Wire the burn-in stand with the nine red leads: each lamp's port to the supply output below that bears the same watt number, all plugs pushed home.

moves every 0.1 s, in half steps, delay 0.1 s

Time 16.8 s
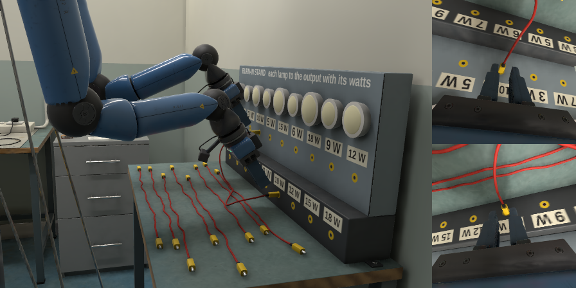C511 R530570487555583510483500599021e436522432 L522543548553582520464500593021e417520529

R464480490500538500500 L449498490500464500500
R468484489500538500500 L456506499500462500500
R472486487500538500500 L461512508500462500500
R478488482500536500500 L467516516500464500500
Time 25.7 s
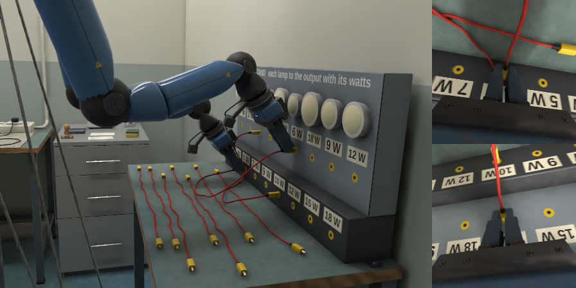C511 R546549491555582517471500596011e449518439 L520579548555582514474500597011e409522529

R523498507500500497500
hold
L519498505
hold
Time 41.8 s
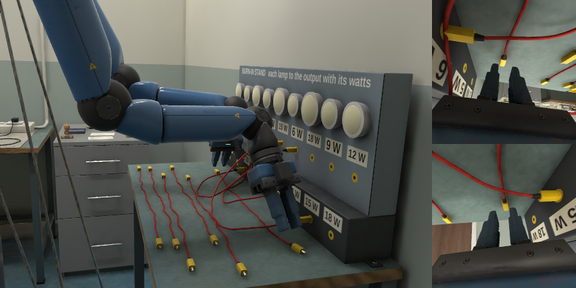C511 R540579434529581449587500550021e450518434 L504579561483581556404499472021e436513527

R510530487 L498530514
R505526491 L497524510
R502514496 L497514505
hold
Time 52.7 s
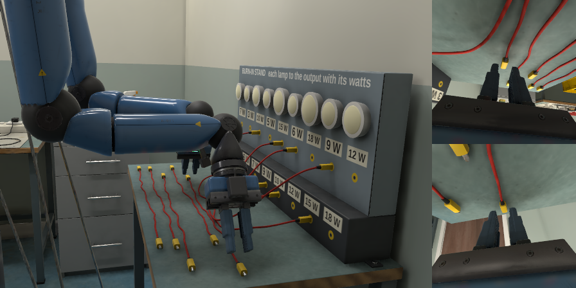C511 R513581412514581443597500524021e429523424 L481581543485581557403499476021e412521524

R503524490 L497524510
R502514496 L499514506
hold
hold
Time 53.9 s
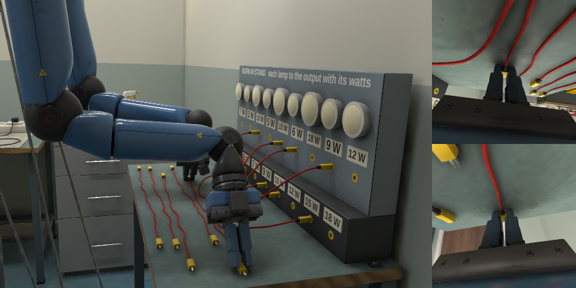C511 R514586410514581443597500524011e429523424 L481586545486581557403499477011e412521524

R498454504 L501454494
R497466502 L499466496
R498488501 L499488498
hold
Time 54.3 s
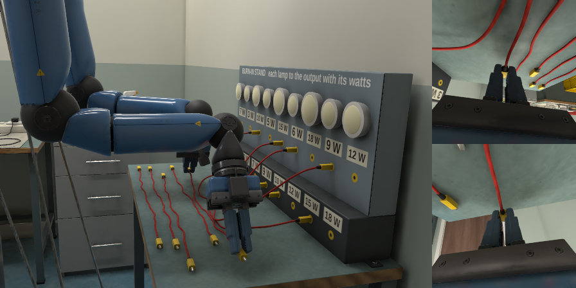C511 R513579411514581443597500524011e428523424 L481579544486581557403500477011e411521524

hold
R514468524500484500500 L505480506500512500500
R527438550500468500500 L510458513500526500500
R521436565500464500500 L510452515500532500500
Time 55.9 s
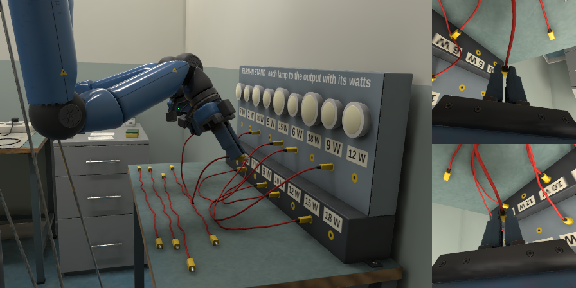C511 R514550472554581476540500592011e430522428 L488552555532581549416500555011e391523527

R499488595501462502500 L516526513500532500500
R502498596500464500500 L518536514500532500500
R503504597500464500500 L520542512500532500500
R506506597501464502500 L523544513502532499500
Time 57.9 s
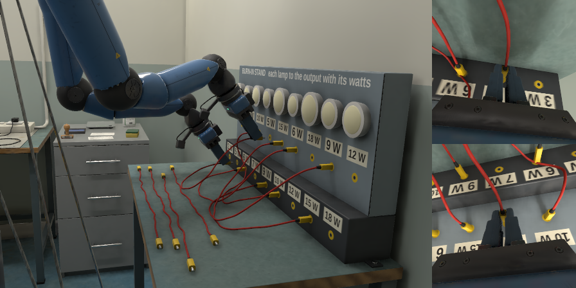C511 R532550530556581516472500596011e450512457 L511578567556581515475500597011e402522529

R523498507 L523498507
R519496505 L519496505
R522496505 L522496505
R526496507 L526496507
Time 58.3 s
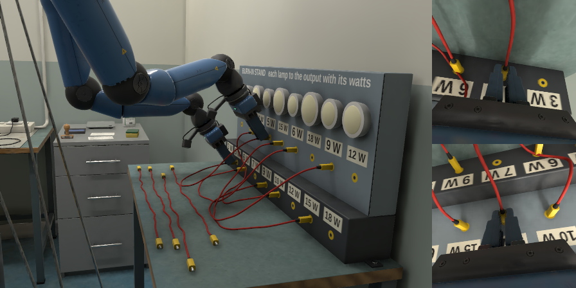C511 R535550531555582516472500596011e454510460 L514579568555582514475500597011e408522531

L526498507
hold
R517500505
hold
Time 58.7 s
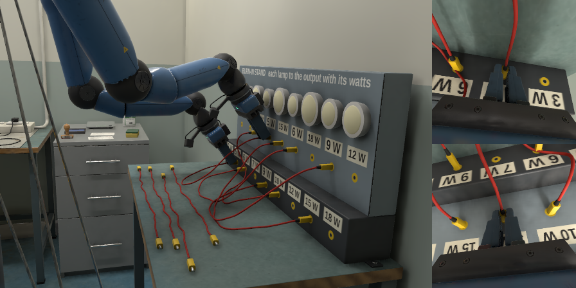C511 R537550531554582516472500596011e455509460 L516579568555583514475500597011e410521532

L517498505
R515500503 L515498503
R510500503502500499500 L510498503502500499500
R503502500500500500510 L501500502500502500510
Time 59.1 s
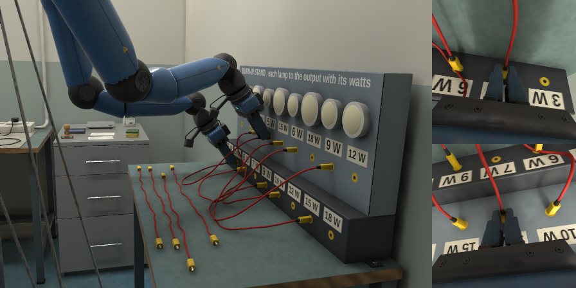C511 R537550531554582516472500596011e455509460 L516578568555583514475500597011e410521532

R503502500 L500500500
R503502500
hold
hold
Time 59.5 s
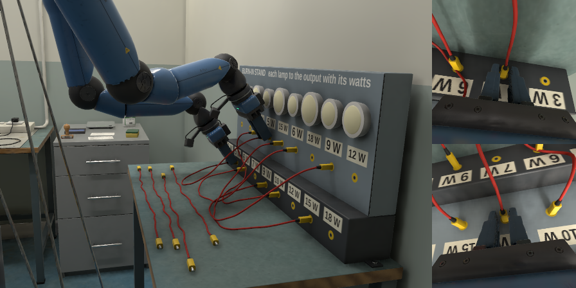C511 R537550531554582516472500596021e455509460 L516578568555583514476500597021e410522532

hold
R494494499 L496496498
R478476495 L483478495500498500500
R460462488 L468460492500496500500
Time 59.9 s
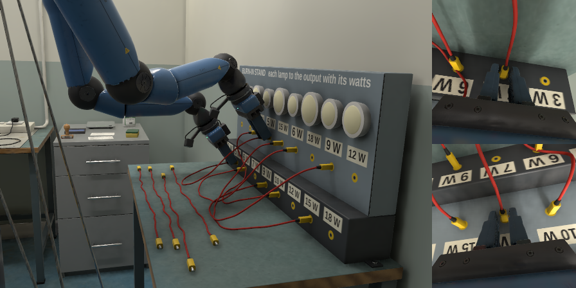C511 R536549531554582516472500596021e455509460 L515578568555583514475500597021e409522532

R441466483 L456456489502488499500
R429478478 L448460485502480499500
R421490468500504500500 L442464482500474500500
R424498458500512500500 L442468482500470500500
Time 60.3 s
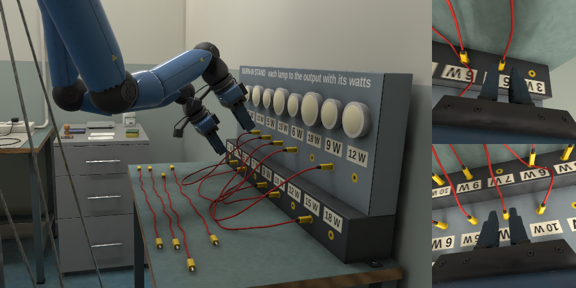C511 R523543527555582516472500596021e448514455 L505569565553582520465500594021e400523528

R440510443500522500500 L445476485500468500500
R460518430500532500500 L449482487500468500500
R476522425498536501500 L458488492500468500500
R486524427498538501500 L463494496500468500500
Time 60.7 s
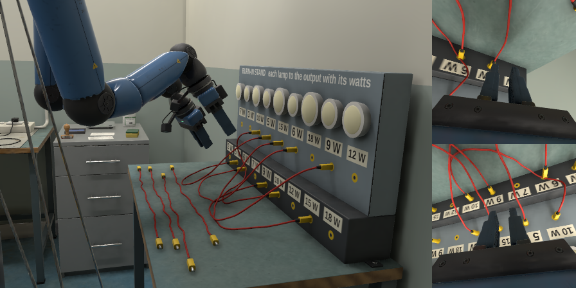C511 R511545514557582506490499600021e438519446 L493564562547582532443500582021e389522525

R491524431499538498500 L466500496500468500500
R489522432499536498500 L469502496502468499500
R488522430500536500500 L469504496502468499500
R489522432500538500500 L469504496500468500500
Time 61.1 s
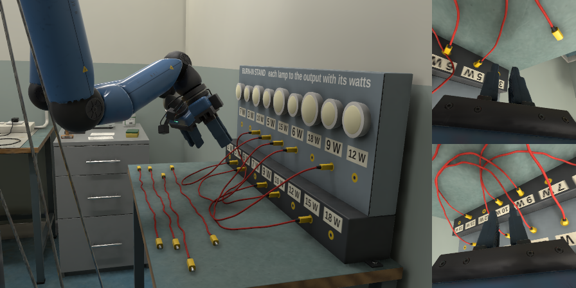C511 R508550499556582490518499598021e435521439 L486563561538582544425500566021e385522525

R489522432499538498500 L469502496500468500500
R491520433497536500500 L469502499500468500500
R489520432498536501500 L469504499501466502500
R489520435500536500500 L472506500501468502500
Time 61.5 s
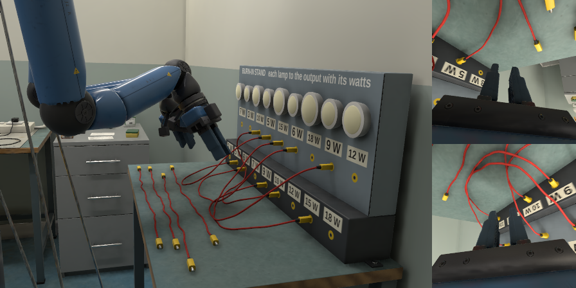C511 R506555484551582474545500589021e432522434 L479564561526581552411500545021e383522526

R489522432499538498500 L476508501500468500500
R489522432499538498500 L477510503500468500500
R489522432500536500500 L478514507500468500500
R489522435500536500500 L480516511500468500500
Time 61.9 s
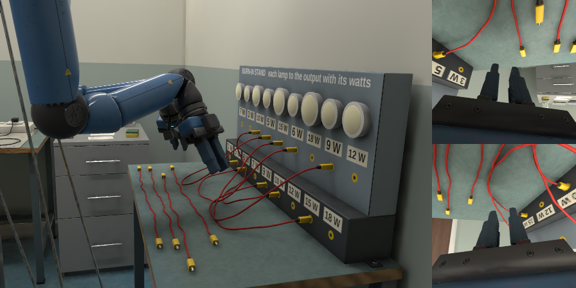C511 R504560469543581461568499573021e430522430 L473566561513581557402500522021e385522527

R489524437498536501500 L483518511500468500500
R489528437498536501500 L484520512500468500500
R491534441499538498500 L487522516501468502500
R492540445499538498500 L488524517501468502500
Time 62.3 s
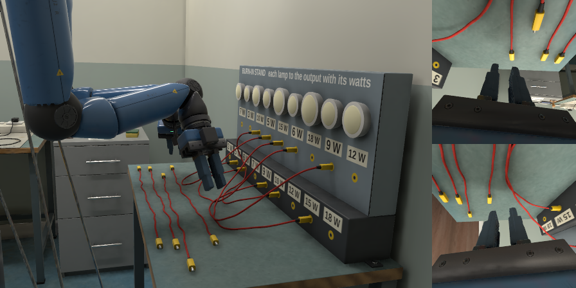C511 R502566454530581450586500551021e428523427 L469571564499581559400500498021e390523527

R491546451500536500500 L487524516500468500500
R492546458500534500500 L488522514500470500500
R496528475500520500500 L493512508500482500500
R498510491500506500500 L498502504500494500500
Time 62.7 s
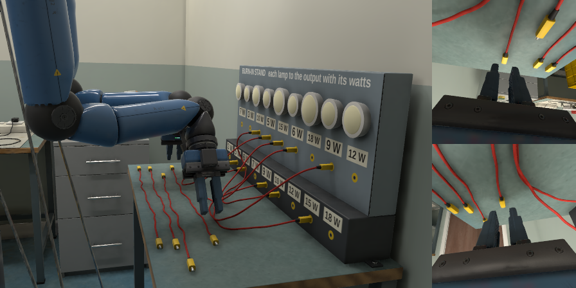C511 R500576444516581444596500527021e429523426 L467576567485581557403500475021e396523527

L497500500
L499500498
hold
hold
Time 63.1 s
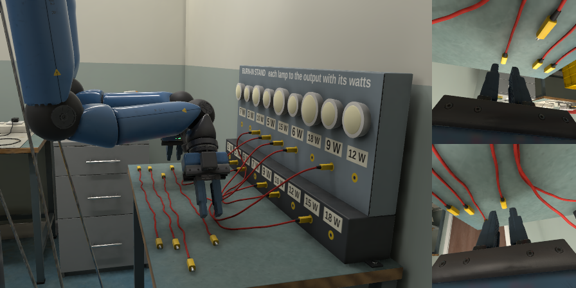C511 R500576444516581444596500526021e429523426 L467576567484581557403500474021e397523527

R504512492 L497514510
R506526482498500501500 L495528519
R504532479 L495532519
R504530482 L495530517499500498500
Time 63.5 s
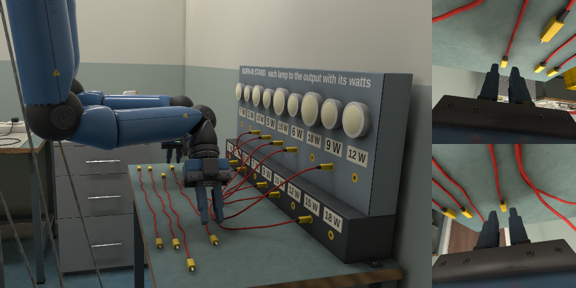C511 R501580441515581443596500526021e429523426 L466580570484581557403499474021e397523527

R503528485 L496528514
R503524490 L497524510
R501514494 L498514504
hold
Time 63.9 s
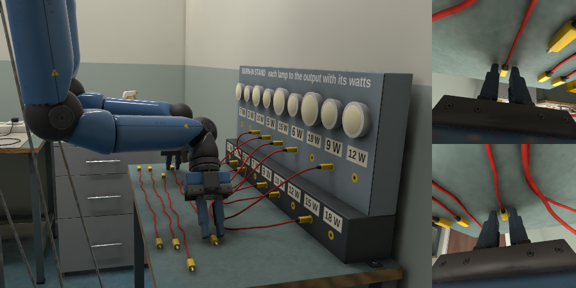C511 R501586438515581443596500526021e429523426 L466586572485581556403500474021e397523527

R500500500 L500500500
R500500500500500500479 L500500500500500500479
hold
hold
hold
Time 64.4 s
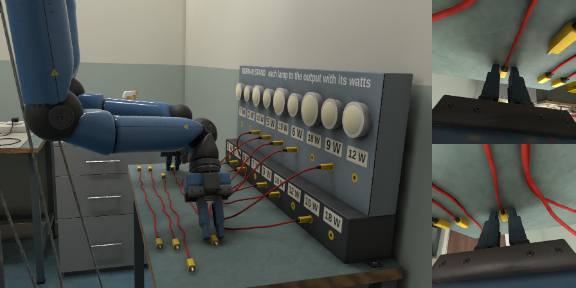C511 R501586438515581443596500526012e429523426 L465586573485581556403500474012e397523527

hold
hold
R498494501 L500494500
R498474504 L502474496
R499454506 L502454493
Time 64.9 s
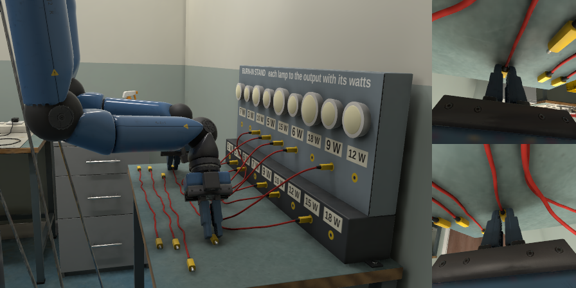C511 R501585439515581443596500526011e429523426 L465585572485581556403500474011e397523527

R498466504 L499466496
R498488501 L499488498
hold
hold
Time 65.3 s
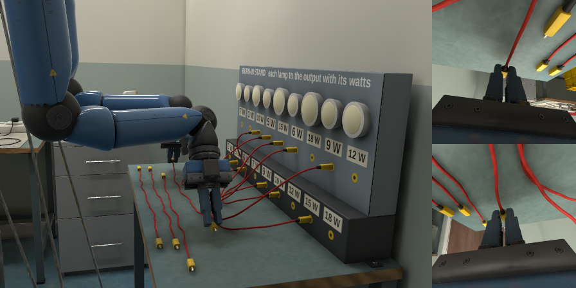C511 R501579439515581443596500526011e428523425 L466579572485581556403500474011e396523527

R512484496500486500500 L528468488500514500500
R521466491500472500500 L554436472500530500500
R523462490500466500500 L561434452500536500500
R523464490500466500500 L557450437500536500500
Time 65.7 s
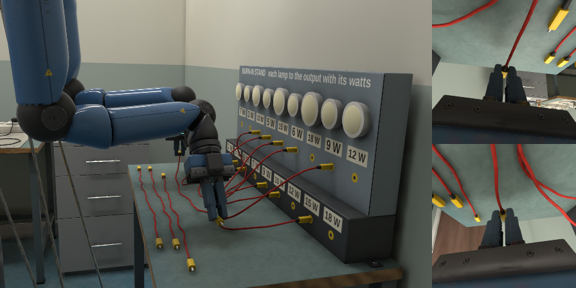C511 R504574438523581446592501539011e426523424 L473570567493581558401500488011e397523527

R523464490500468500500 L556464425500536500500
R524464489499468498500 L552474418500536500500
R526466487499466498500 L550480415500536500500
R527468486500466500500 L550480412499534498500
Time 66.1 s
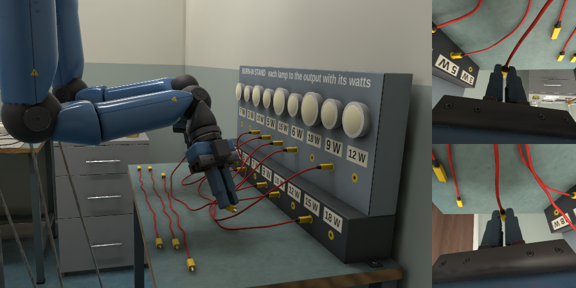C511 R509567436536581453579500561011e422523421 L485563550509581558401500516011e400523526

R528468483500466500500 L549480410497534500500
R529470482502466499500 L549482410498536501500
R529476485502468499500 L549482410500536500500
R529484485499468498500 L549482410500534500500
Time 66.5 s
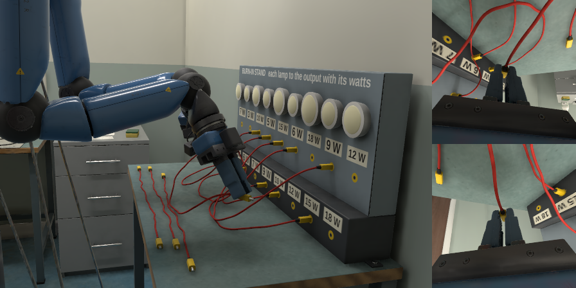C511 R516560432546581465561500579011e417522419 L496559531524581553409500542011e406522524

R530492486499466498500 L552482411497536500500
R531502488500466500500 L552486411497536500500
R533510490500468500500 L549488410500536500500
R532518492500468500500 L549488410500534500500
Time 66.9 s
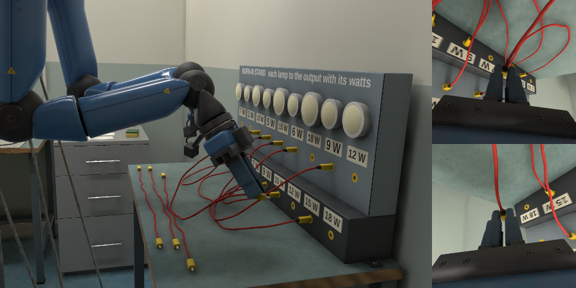C511 R523559430554581477539500592011e415522420 L507555511537581545424500564011e413521519

R532524492500466500500 L550490412498534501500
R535528493500466500500 L550490409497536500500
R536530494500466500500 L550490409499536498500
R535532495500466500500 L552490411500536500500
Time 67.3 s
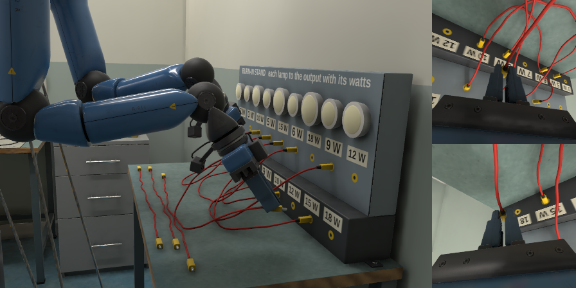C511 R530565428558581492514500599011e417522422 L519553491548581533443500582011e421518512

R537534496500468500500 L554490414500536500500
R540536496500468500500 L558490418497534500500
R542538498500466500500 L571492438497526500500
R540538499500468500500 L578494463500518500500
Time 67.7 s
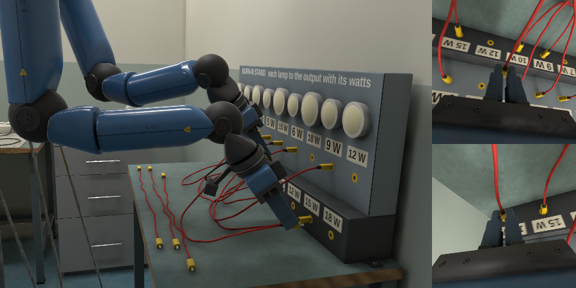C511 R539573427558581507489500599011e424523423 L531551472555581520466500594011e431513504

R530530499500476500500 L562496484500510500500
R517518499500486500500 L539498497
L517498505499502498500
R498498501 L501498504
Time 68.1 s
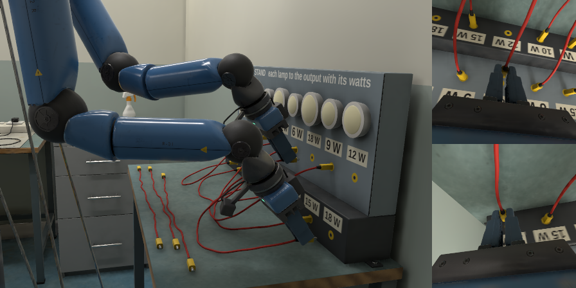C511 R545579427556581516474500596011e432522422 L543551469556581516472500596011e441506500

L497498502
hold
hold
R521500507500498500500 L522498505500500503500
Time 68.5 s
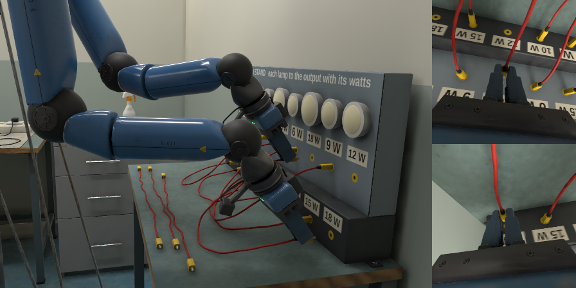C511 R544579427556581515474500596011e432522422 L543550469556581516473500596011e441506500

R538498513500496503500 L540496512
R540496512 L540496512
R530498509 L529500508
R523498507 L523498507
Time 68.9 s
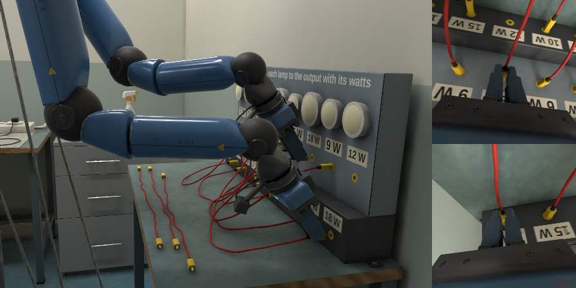C511 R552579429555582516472500596011e439522422 L550550471555582516473500596011e446502500

R518498506 L518498506500500500500
R522498505500500497500 L523496507
R527498504 L527498509
R525498506 L526498507
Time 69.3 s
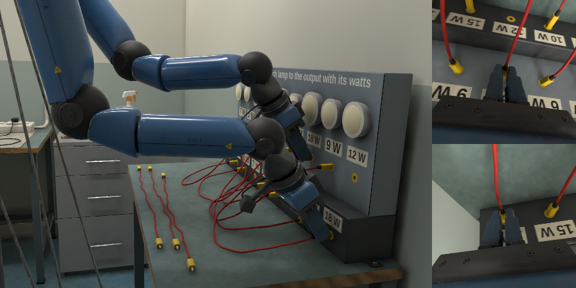C511 R553579430554583516472499596011e443521422 L552550472553583516473499596011e450499499

hold
hold
R515498503
hold
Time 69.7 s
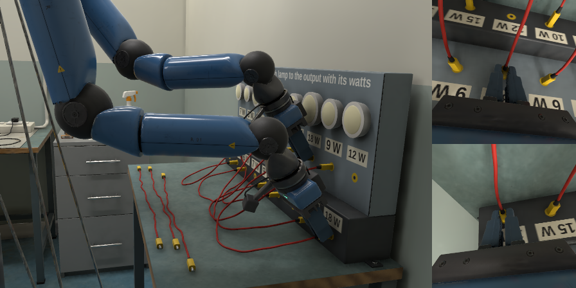C511 R555579430554583516472500596011e444521422 L553550472553583516473499596011e451498499

R515498503 L517500505
R508500501500500497500 L510500503500500500500
R503500500500498500510 L503500500500500500510
R501500502 L501500502500500500500
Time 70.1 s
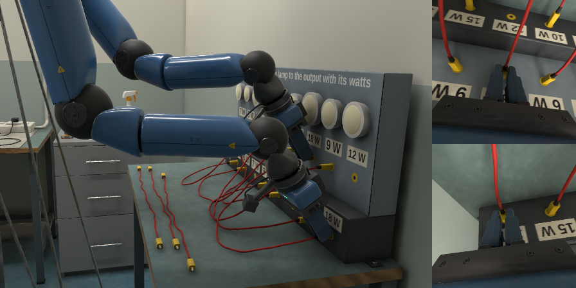C511 R555579430554583516472500596011e444521422 L553550472553584515473499596011e451498499

hold
hold
hold
hold
